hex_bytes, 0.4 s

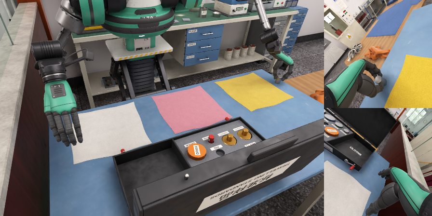R -251 417 453, 1 100 0, 41 0 -91, 96, tips 15 -12 123, 21 106 124, 4 106 125, -13 107 122, -28 104 102. L 594 512 926, 0 100 -1, -99 0 15, 17, tips 15 -30 124, 24 -62 126, 6 -62 125, -9 -40 59, -21 -39 54. Base. Camera 546, 0 61 79, 100 -1 0

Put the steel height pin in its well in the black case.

800800800800800800000800800800800800800800800800800800800800800800800800794800800800F9D8008008008008008008008008007FA7FB7F08008007F4800800800
